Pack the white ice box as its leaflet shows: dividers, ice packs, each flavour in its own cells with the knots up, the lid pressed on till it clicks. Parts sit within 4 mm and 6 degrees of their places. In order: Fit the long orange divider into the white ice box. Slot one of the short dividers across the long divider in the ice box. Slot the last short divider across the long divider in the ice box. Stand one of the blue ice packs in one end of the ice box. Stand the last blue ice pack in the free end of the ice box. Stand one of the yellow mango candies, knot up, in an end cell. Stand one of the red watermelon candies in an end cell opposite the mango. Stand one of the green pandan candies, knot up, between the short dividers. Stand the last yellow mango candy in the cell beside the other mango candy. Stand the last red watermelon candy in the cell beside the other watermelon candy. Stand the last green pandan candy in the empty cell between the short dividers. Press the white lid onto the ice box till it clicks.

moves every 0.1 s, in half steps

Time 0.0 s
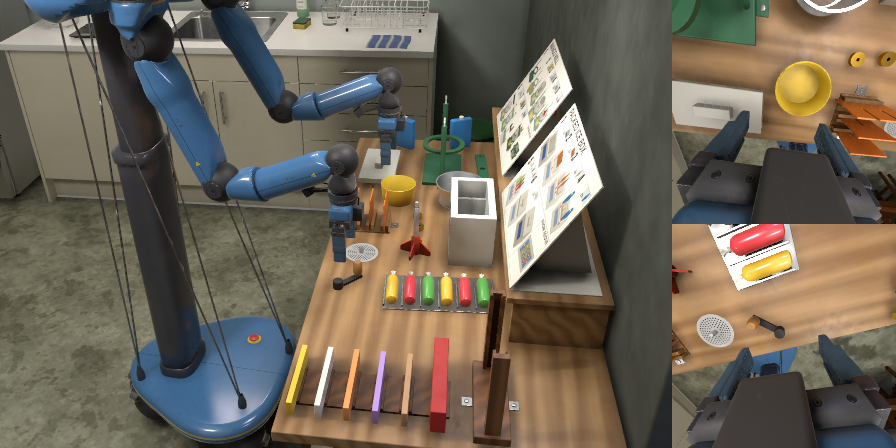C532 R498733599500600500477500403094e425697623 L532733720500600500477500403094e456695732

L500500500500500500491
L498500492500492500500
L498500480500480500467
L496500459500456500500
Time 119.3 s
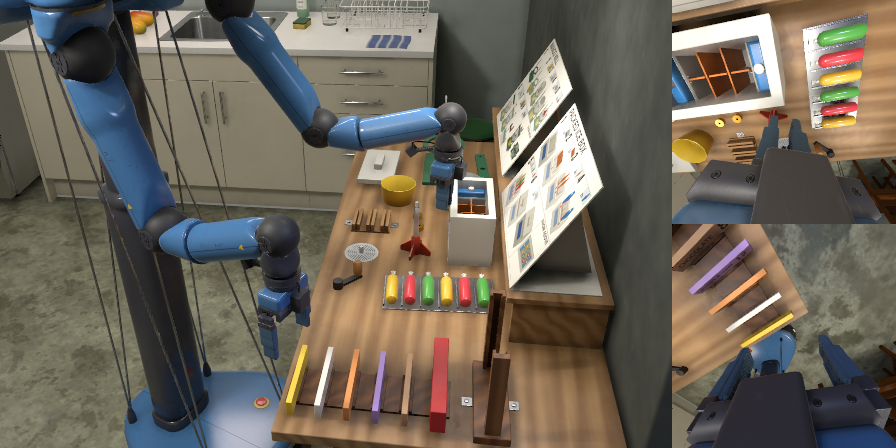C532 R470720504500600500448500415094e408684549 L558722626498600502461501408018e484676647

L440532478503402501500
L442540477503400501500
L444548476502400499500
L445554475501400497500
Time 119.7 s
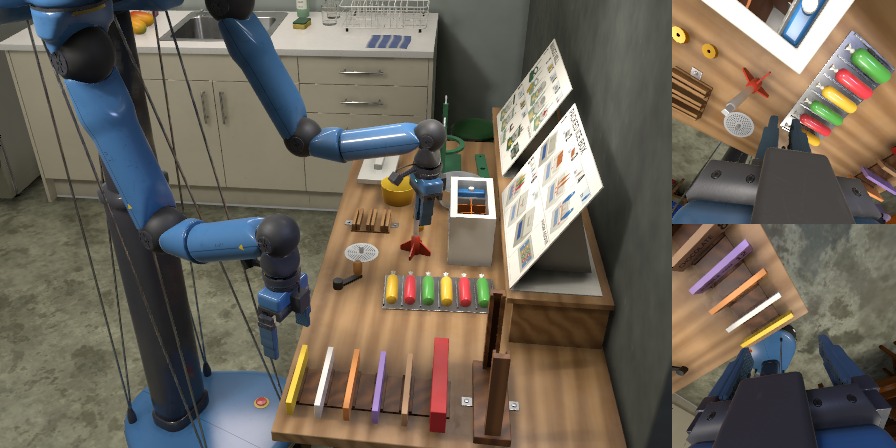C532 R470720504500600500448500415094e408684549 L545731621497600502536503407018e473682647

L446558477501400497500
L449560478501402497500
L449562478500406496500
L453558480500412496500
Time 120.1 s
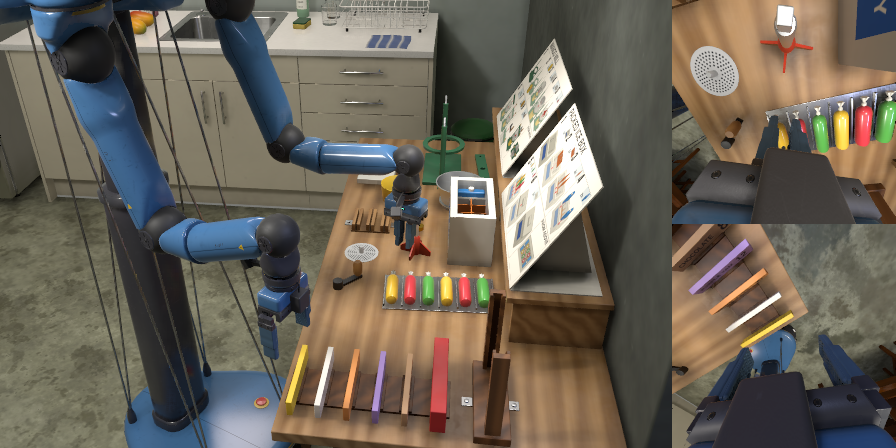C532 R470720504500600500448500415094e408684549 L534744615499600501590501455018e462686649

L465542485499434498500
L479526491497460499500
L491512496499480498500
hold
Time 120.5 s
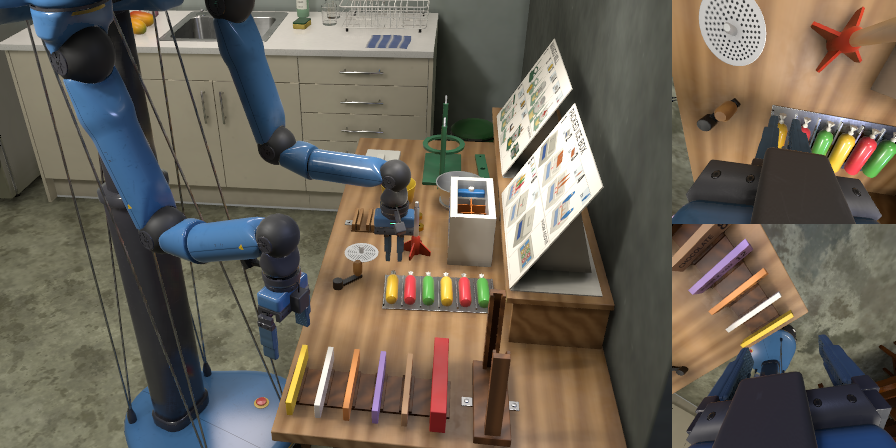C532 R470720504500600500448500415094e408684549 L528751613500600500599500489018e457687650

hold
hold
L499510503
L497522504500502500500
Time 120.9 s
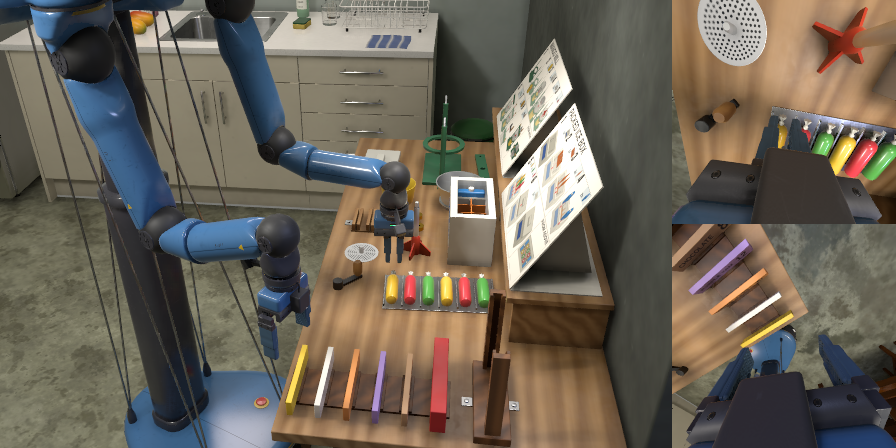C532 R470720504500600500448500415094e408684549 L528753613500600500599500489018e457687650

L497534504
L499542503498502501500
L501536502
L501526502
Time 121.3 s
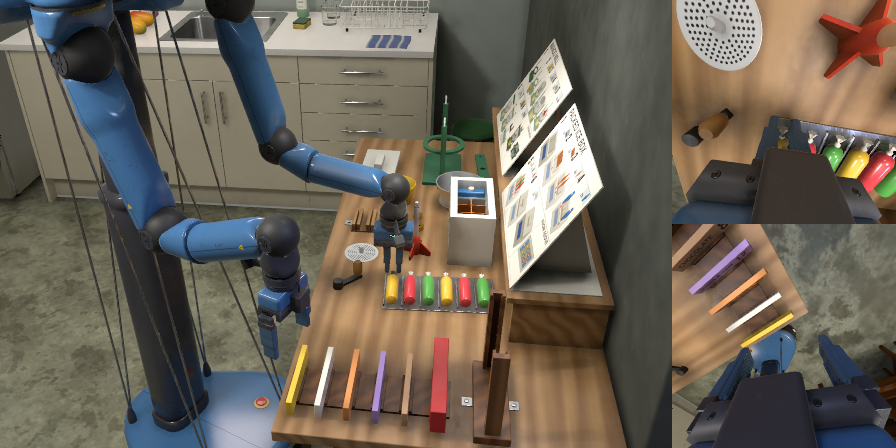C532 R470720504500600500448500415094e408684549 L528761614500600499599500488018e458687650

L500514500
L500506500
hold
hold
L500498500500500500497
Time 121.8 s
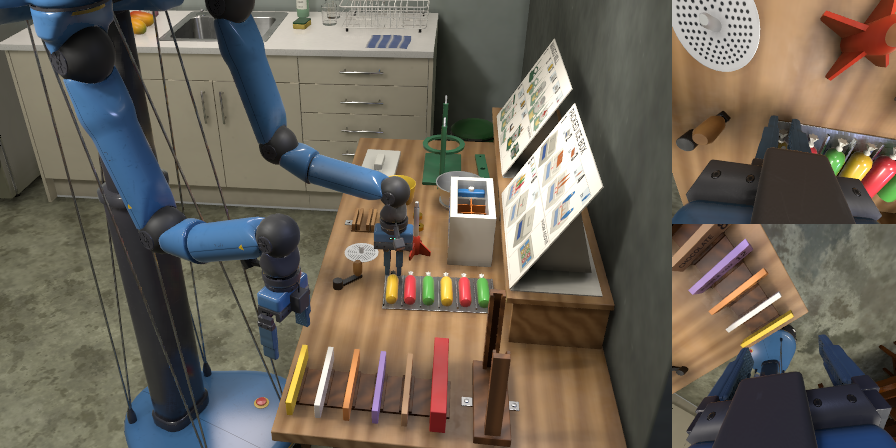C532 R470720504500600500448500415094e408684549 L528762614500600499599500488018e458687649

hold
hold
L500500500500500500496
hold
L498500501500500500497
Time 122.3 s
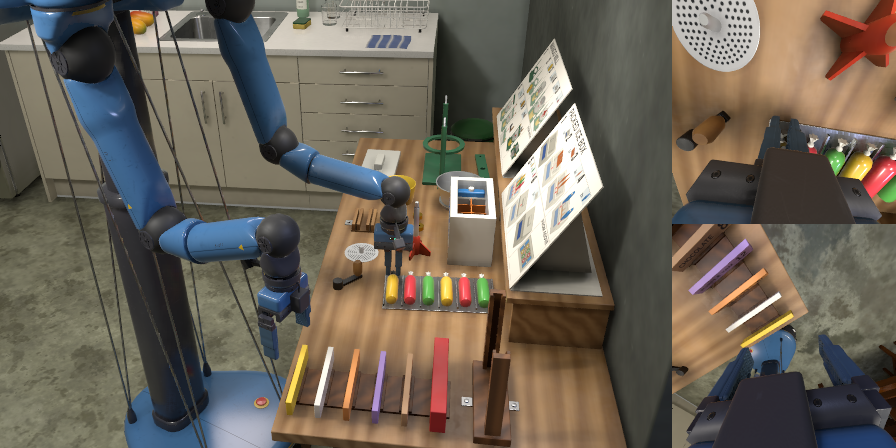C532 R470720504500600500448500415094e408684549 L528762614500600499599500488014e458687649

hold
L500500500500500500497
hold
hold
L500498500
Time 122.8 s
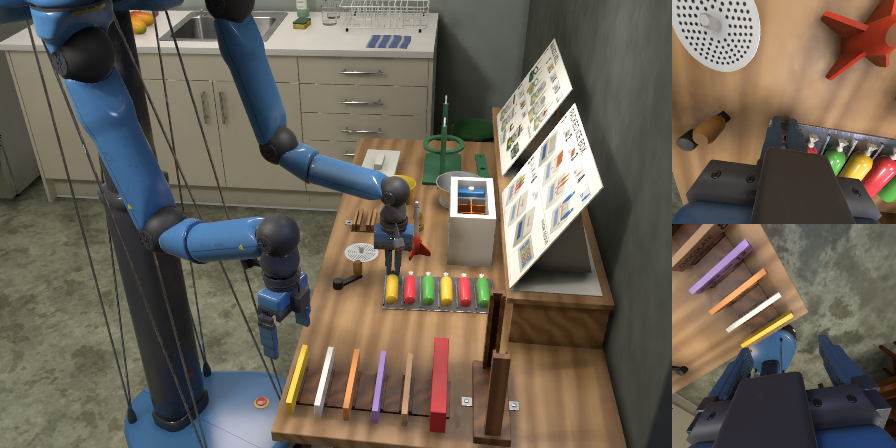C532 R470720504500600500448500415094e408684549 L528762614500600499599500488011e458687649

L499488498
L498474496
L499454489
L497438481
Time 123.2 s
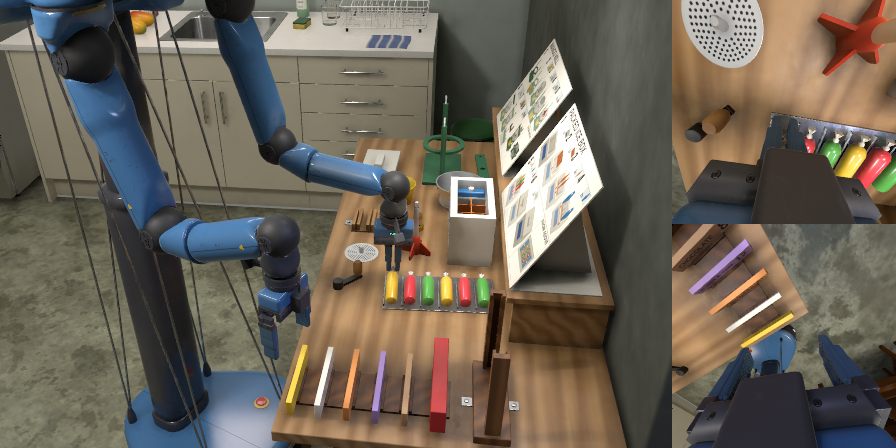C532 R470720504500600500448500415094e408684549 L528757613500600499599500488011e458687649

L494434469
L493438458
L495444450
L496454447
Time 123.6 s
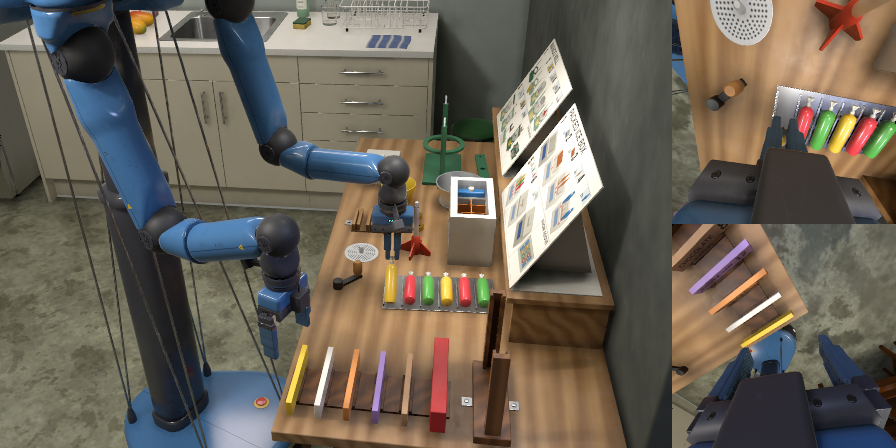C532 R470720504500600500448500415094e408684549 L527743604500600499599500488011e459686646

L495470457
L495484471
L497492486
hold
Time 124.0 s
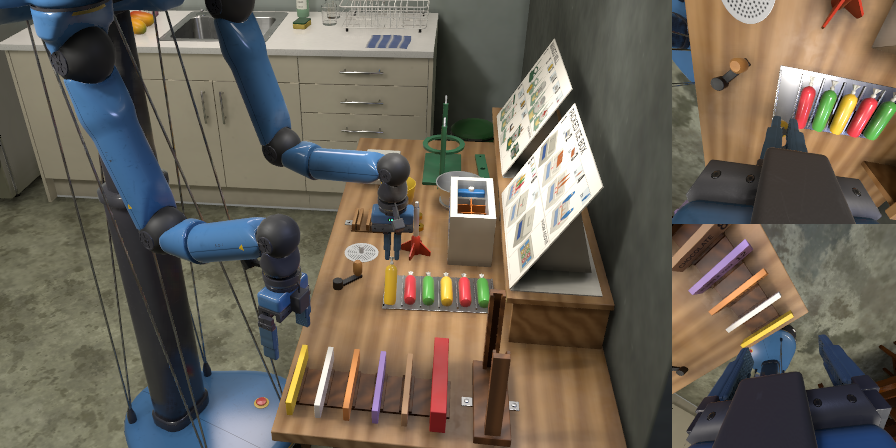C532 R470720504500600500448500415094e408684549 L526738597500600500599500488011e461685643

hold
hold
L500500500500500500495
L500498500
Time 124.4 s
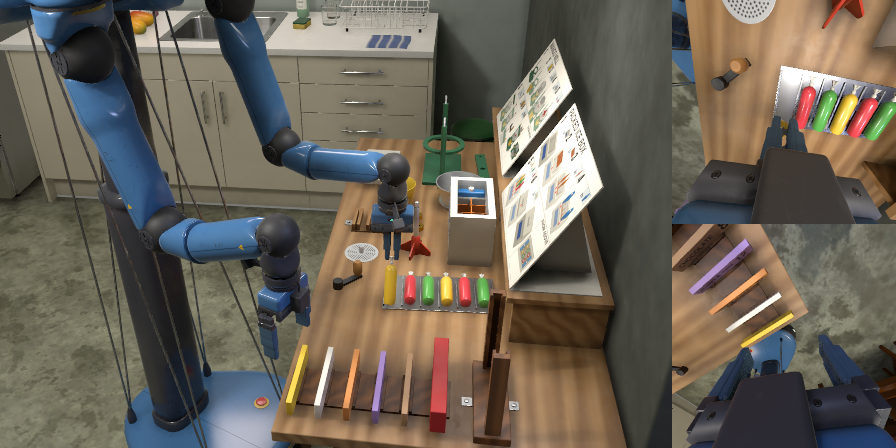C532 R470720504500600500448500415094e408684549 L526739597500600500599500488011e461685643

L500484500
L504466503500504500500
L511446512504520498500
L525432525507542496500
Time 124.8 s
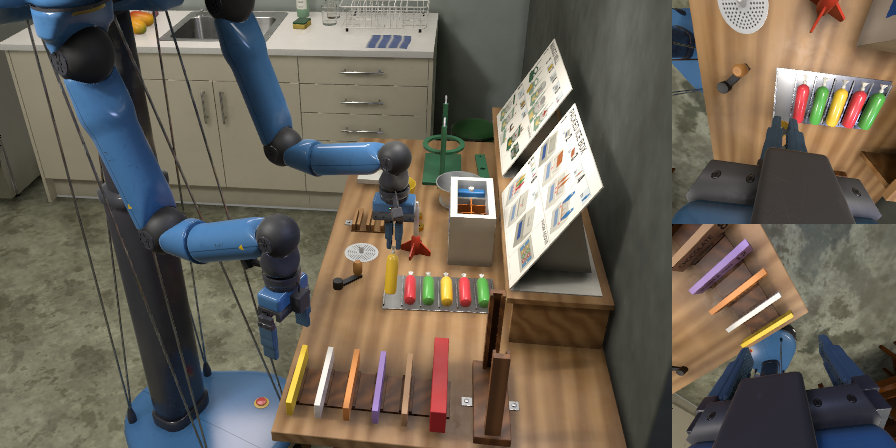C532 R470720504500600500448500415094e408684549 L528729599501600501597499477010e462685643

L547426545512566493500
L569428563516582491500
L581426572517582489500
L584424575515574485500
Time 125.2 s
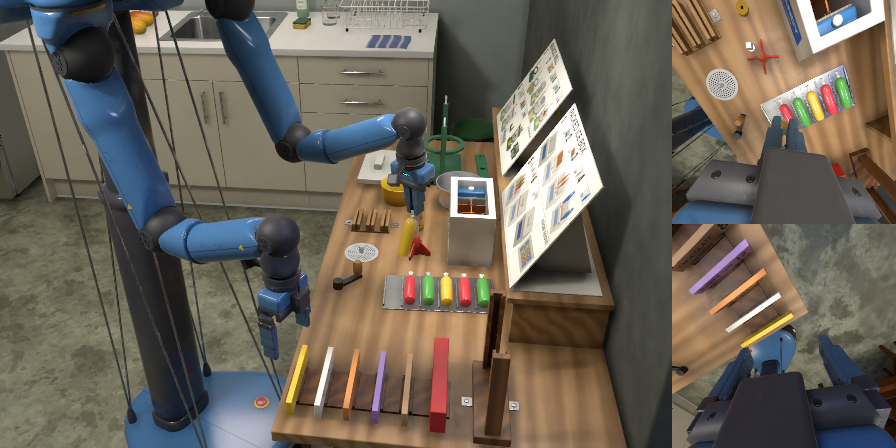C532 R470720504500600500448500415094e408684549 L543713613512599509568498427010e469683642

L581424577512560484500
L578426580509550484500
L577430586508542482500
L577438590507536480500
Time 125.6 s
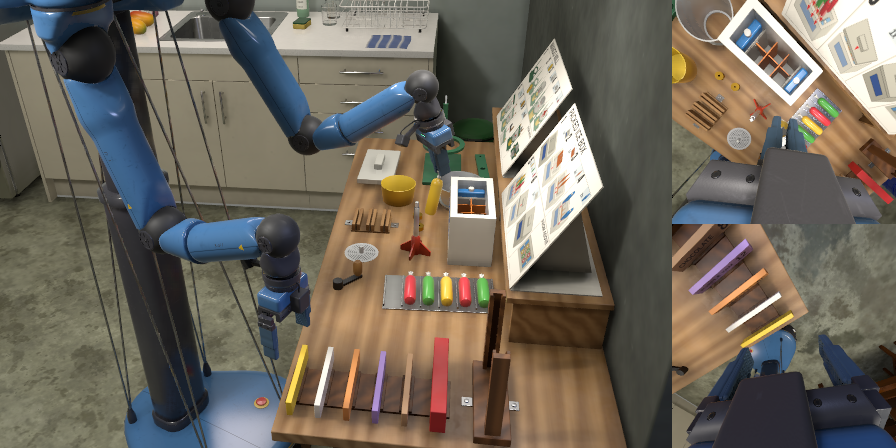C532 R470720504500600500448500415094e408684549 L561697631528596508537497407010e477680647

L576460597506532481500
L575482603506530481500
L568504599505526479500
L557520587504520482500
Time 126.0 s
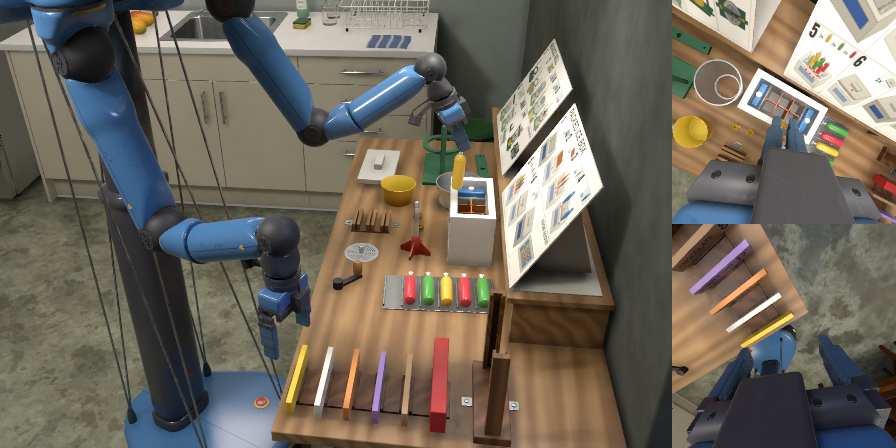C532 R470720504500600500448500415094e408684549 L577695653542590504516497401011e481679656

L538522561502514487500
L521516534501508493500
L509508513
hold
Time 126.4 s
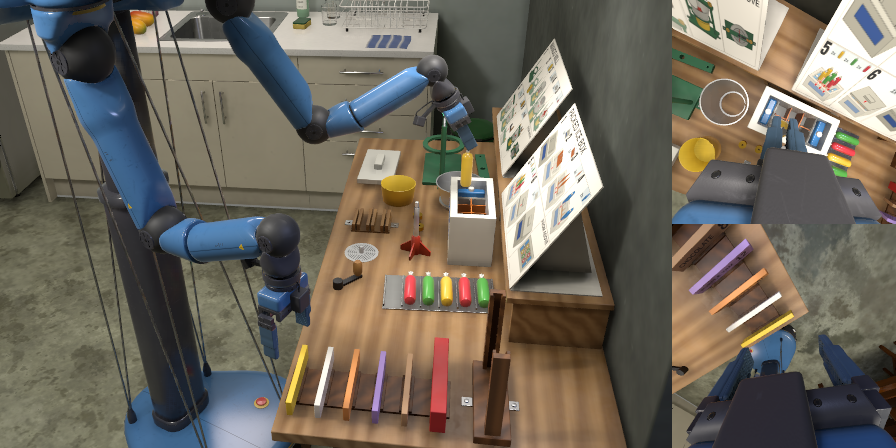C532 R470720504500600500448500415094e408684549 L581698660547588502511497401011e481679660

hold
hold
hold
hold
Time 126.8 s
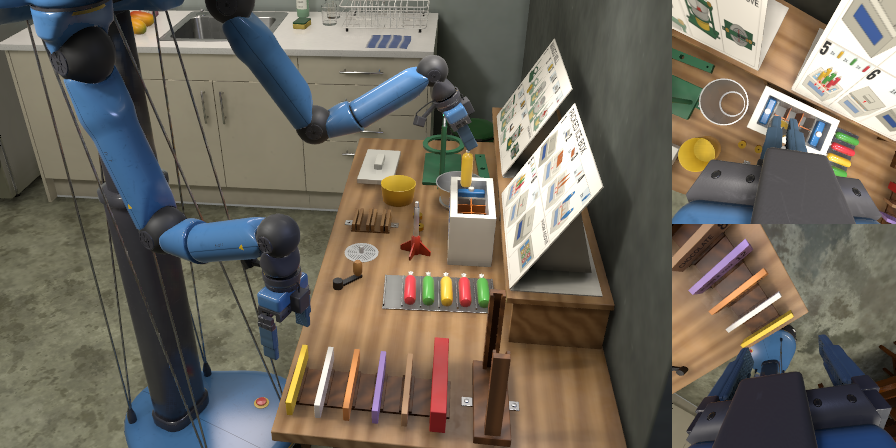C532 R470720504500600500448500415094e408684549 L581698660547588502511497401011e481679660

L498512501
L496526500499500498500
L496544500
L497556499
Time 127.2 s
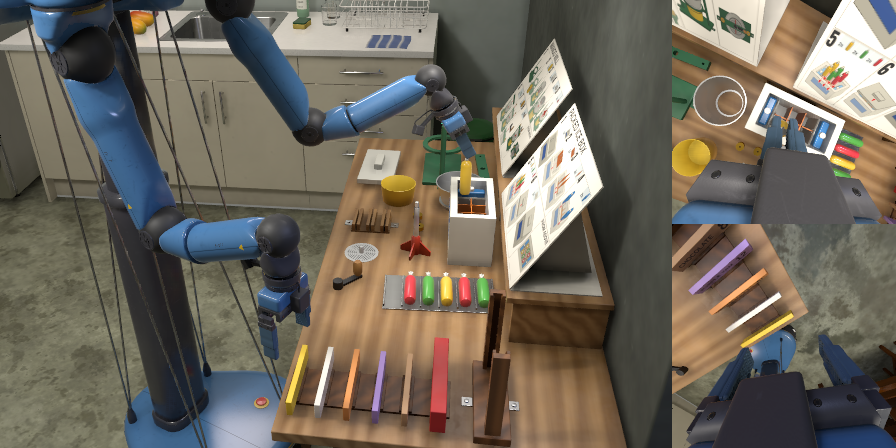C532 R470720504500600500448500415094e408684549 L581705660547588502511496401011e478680660

L498564501
L500568500
L502572499501500502500
L504572498502500504500
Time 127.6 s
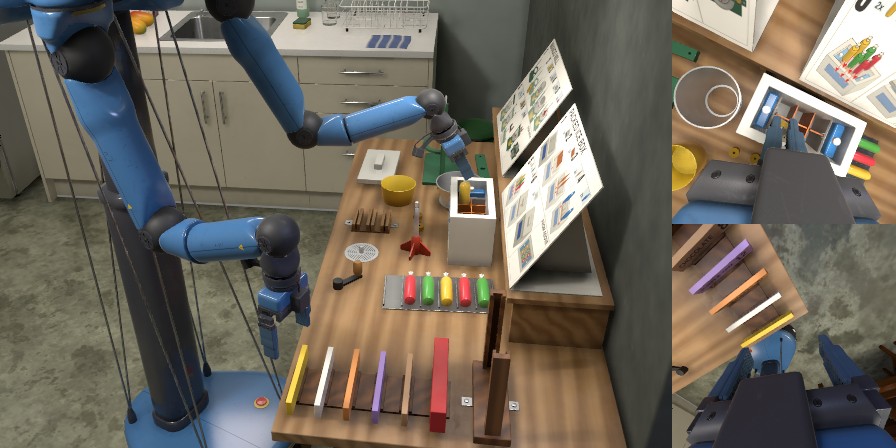C532 R470720504500600500448500415094e408684549 L581721660546589502511497401011e475682660

L504560498502500504500
L502546499
L500534500499500503500
L498526501499500503510
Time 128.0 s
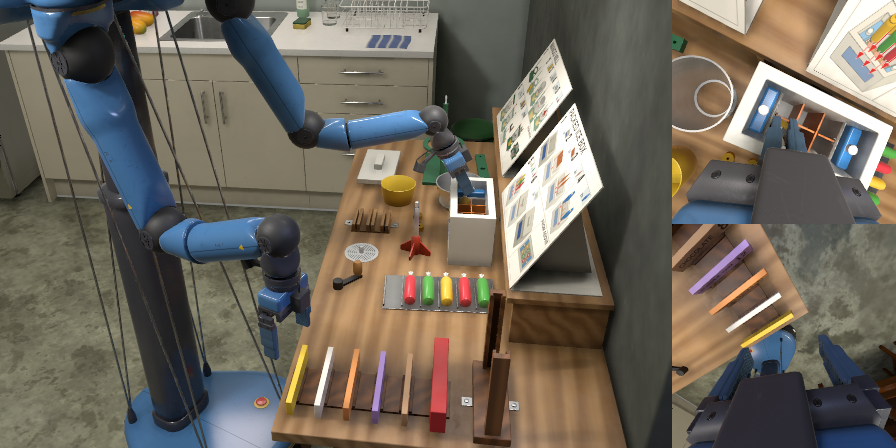C532 R470720504500600500448500415094e408684549 L582731660544590503511497401011e476682660

L499512503500500500506
hold
hold
L499500498
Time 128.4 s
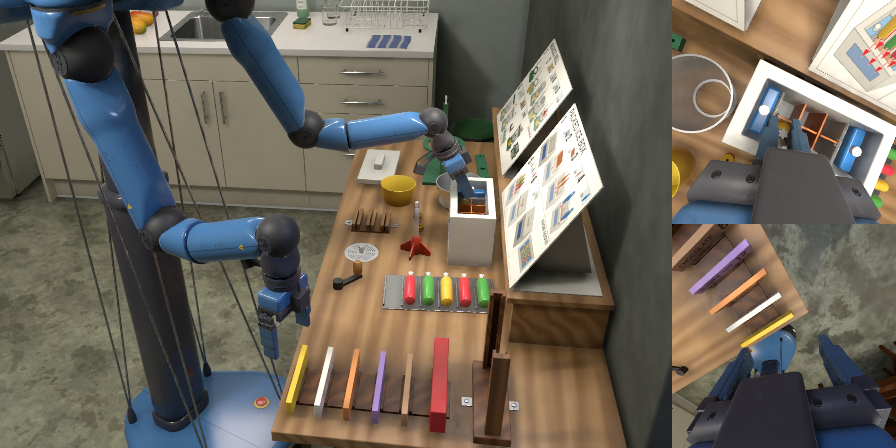C532 R470720504500600500448500415094e408684549 L582732660544590503511498401017e476682660

hold
hold
hold
hold
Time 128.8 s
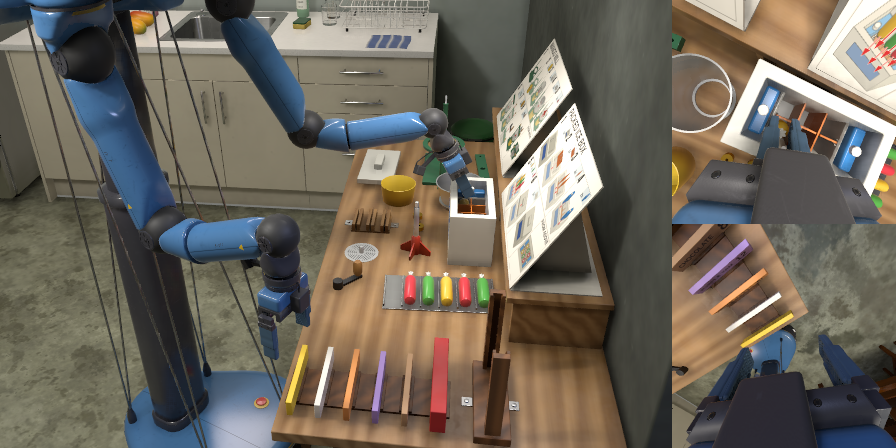C532 R470720504500600500448500415094e408684549 L582732660544590503511498401017e476682660

hold
hold
hold
hold
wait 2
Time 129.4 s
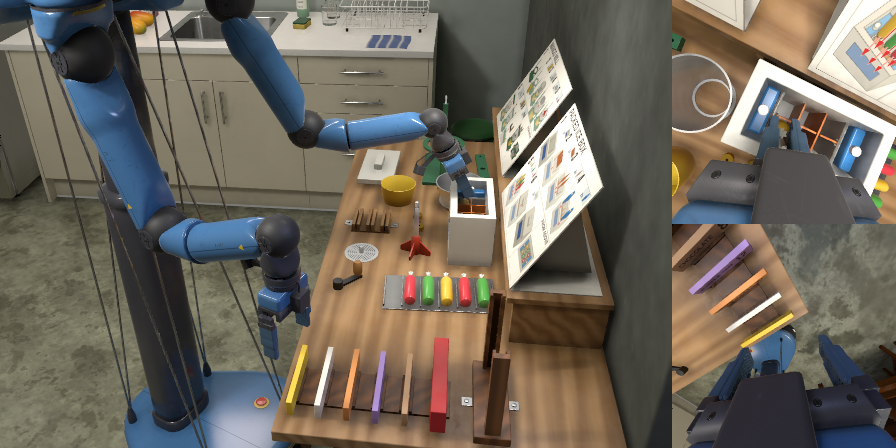C532 R470720504500600500448500415094e408684549 L582732660544590503511498401017e476682660

L500484500
L497466499500498500500
L489452488496490505500
L474448473490480510500
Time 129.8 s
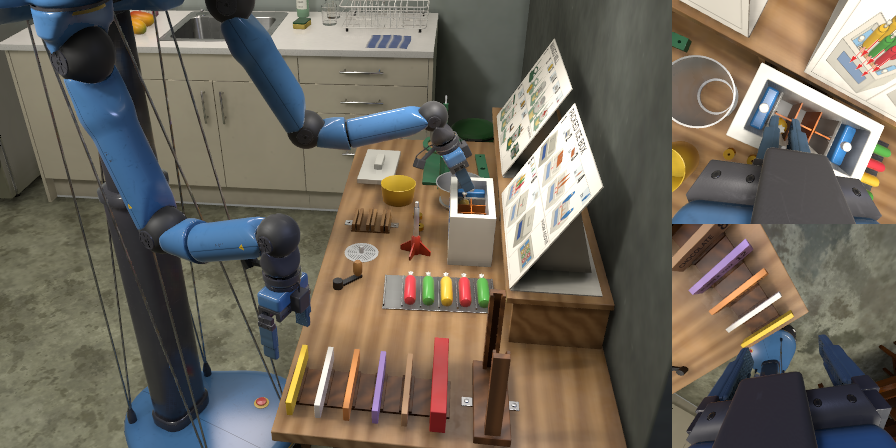C532 R470720504500600500448500415094e408684549 L580726659543590503514496401017e476682659

L451454445481462520500
L428468419474446528500
L417488404473440531500
L416510398478438530500
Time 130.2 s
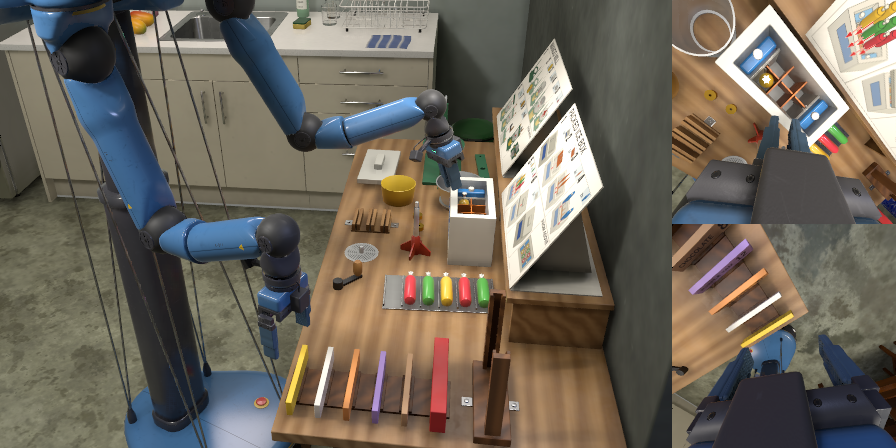C532 R470720504500600500448500415094e408684549 L567719643526597499550486414017e475682655

L417534399481438528500
L422556408486438524500
L430578422491436521500
L437592434496438518500
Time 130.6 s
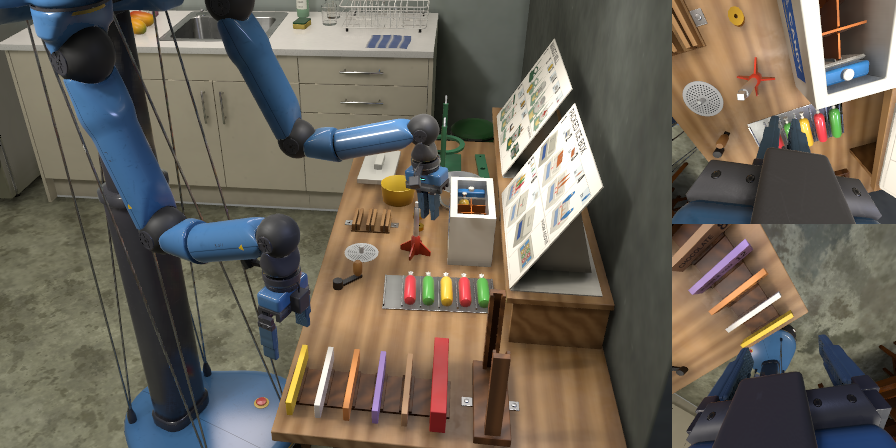C532 R470720504500600500448500415094e408684549 L550731623509600498586491449017e470683649

L446594448499444514500
L455586461501452511500
L469564473501466506500
L482538485499478503500
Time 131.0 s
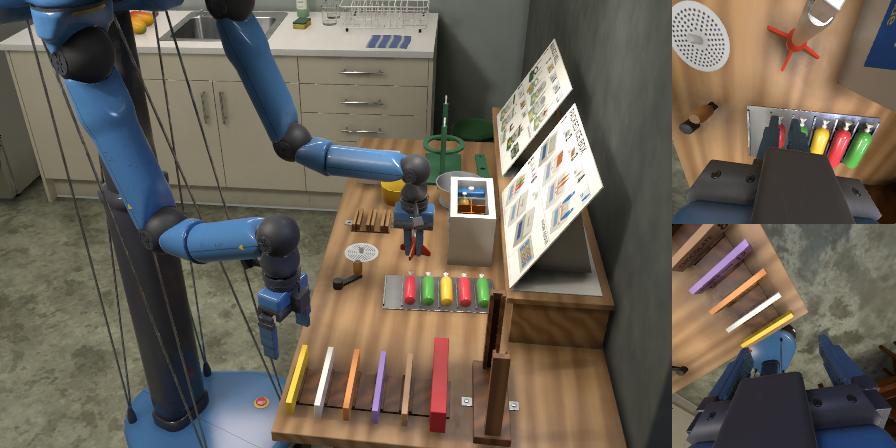C532 R470720504500600500448500415094e408684549 L540749613501600500599499483017e467684646

L493516495
hold
L500500500
L500498500500500500500
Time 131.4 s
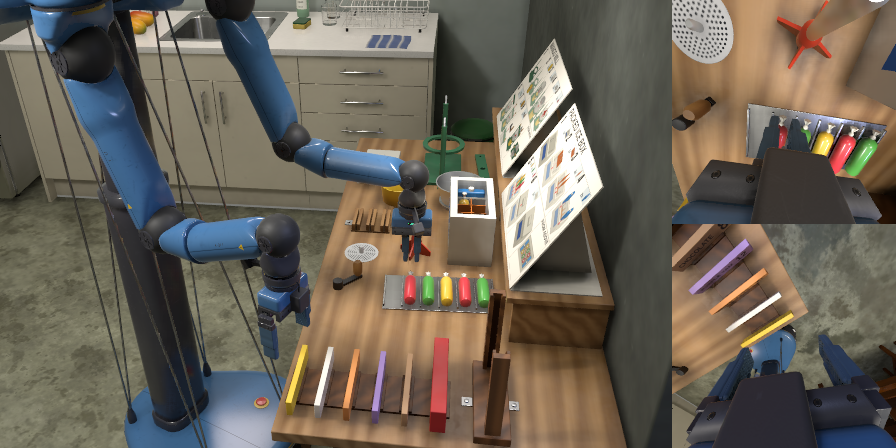C532 R470720504500600500448500415094e408684549 L539751613500600500599500487017e467684646

L500500500
L500508500
L500520500500498500500
L498534501
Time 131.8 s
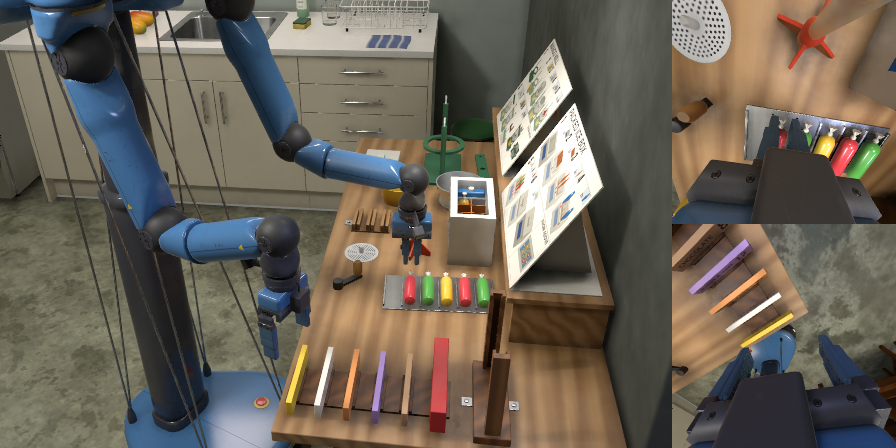C532 R470720504500600500448500415094e408684549 L539754613500600500599500488017e467684646

L497544499
L497538499
L500524500
L500514500
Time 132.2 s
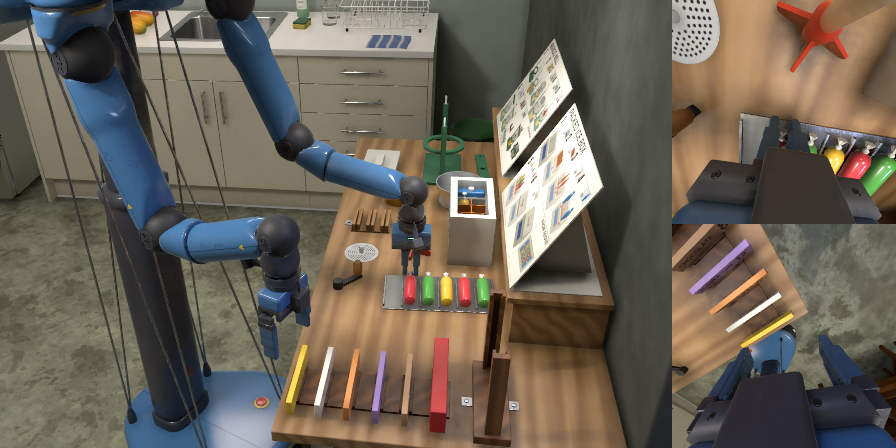C532 R470720504500600500448500415094e408684549 L539762613500600500599500488017e468683645

hold
hold
L500500500500500500497
L498500501500500500496
hold
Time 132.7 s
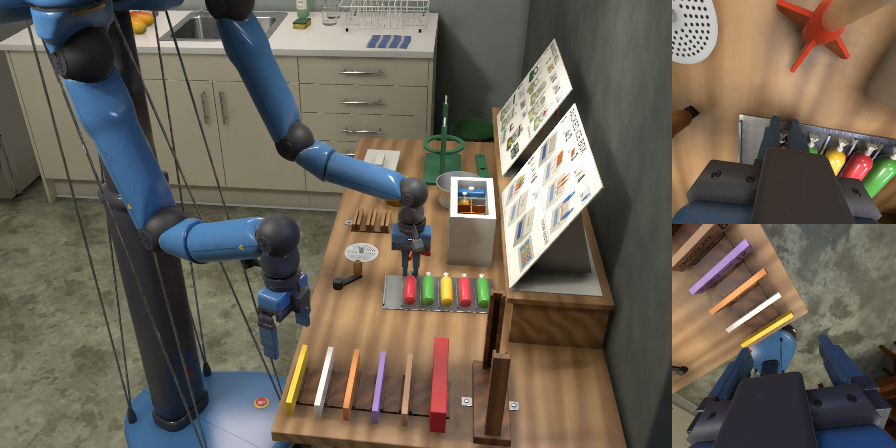C532 R470720504500600500448500415094e408684549 L539762613500600500599500488013e469683645

L500500500500500500497
hold
hold
L500498500
L500488500
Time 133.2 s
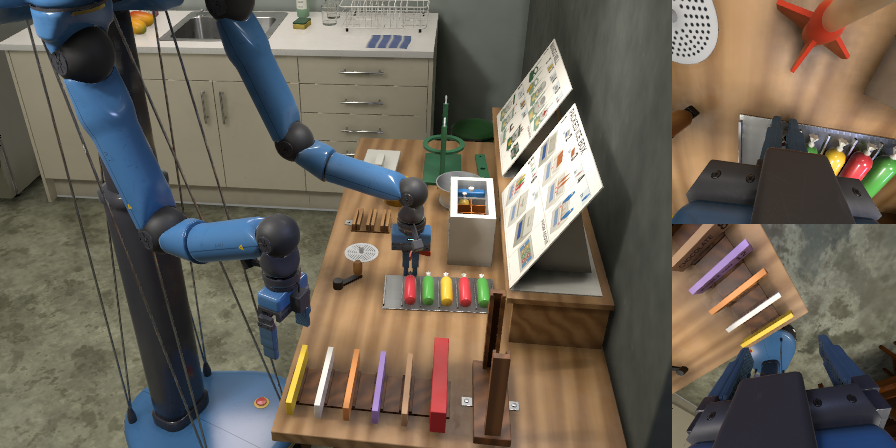C532 R470720504500600500448500415094e408684549 L539762613500600500599500488011e469683645

L499474498500500500496
L499454489500500500509
L496438480
L494434469
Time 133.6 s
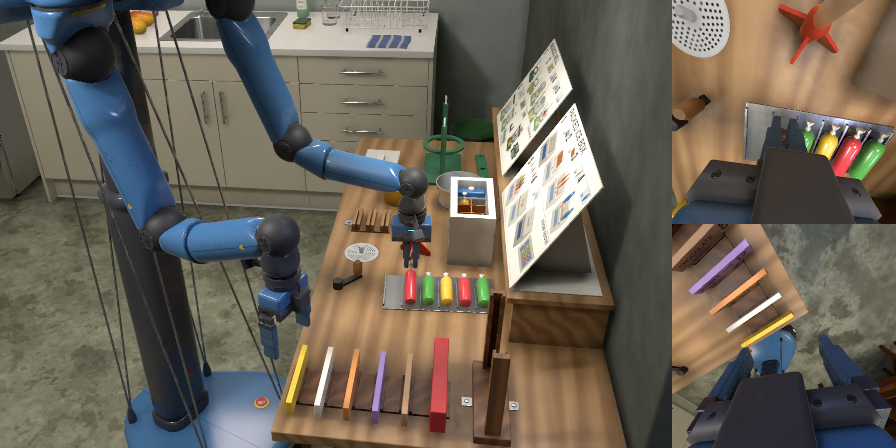C532 R470720504500600500448500415094e408684549 L539753610500600500599500488011e467684645

L495436457
L494444448
L493456447
L495472457
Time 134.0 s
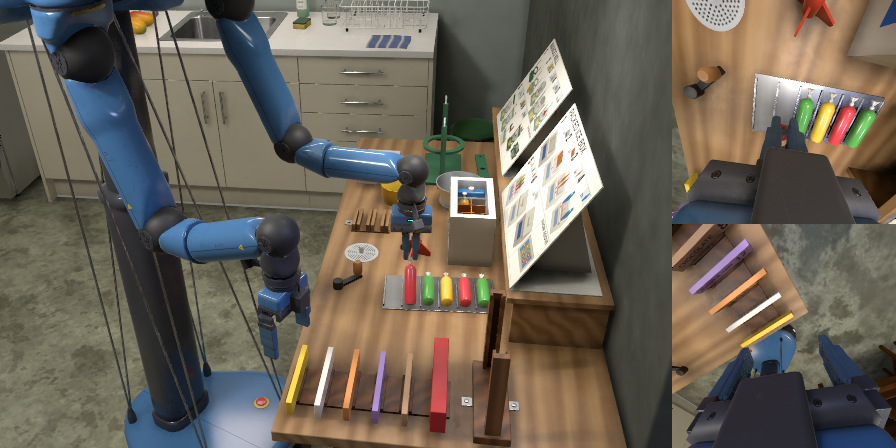C532 R470720504500600500448500415094e408684549 L537741600500600500599500488012e469682641

L496484472
L498492488
hold
L500500500
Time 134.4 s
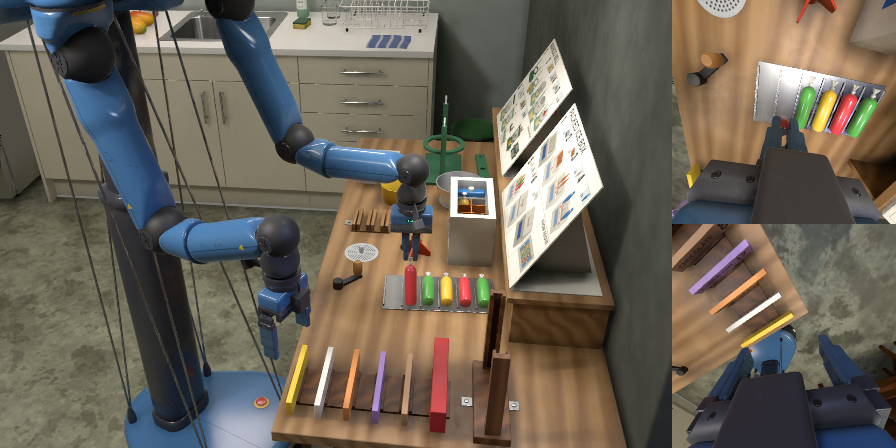C532 R470720504500600500448500415094e408684549 L537739596500600500599500488012e469682639

hold
L500500500500500500490
hold
L500498500
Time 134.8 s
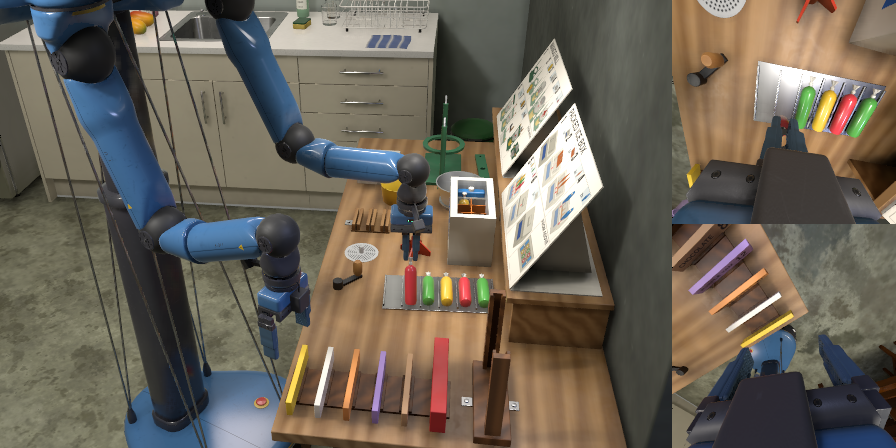C532 R470720504500600500448500415094e408684549 L537739596500600500599500488011e470681639

L500486500
L501468502500504500500
L506446511503520501500
L516428521506540499500
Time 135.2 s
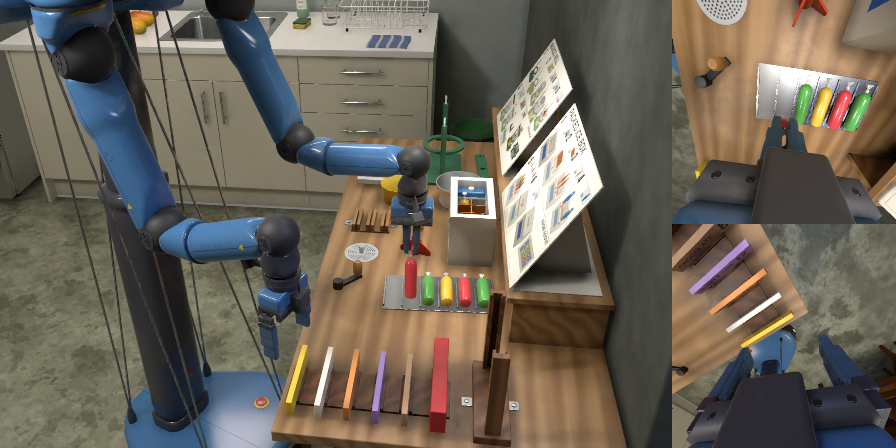C532 R470720504500600500448500415094e408684549 L538732597500600501598500482011e470681639

L531422535511564496500
L546420550514584492500
L560418559515590490500
L567416564516588487500
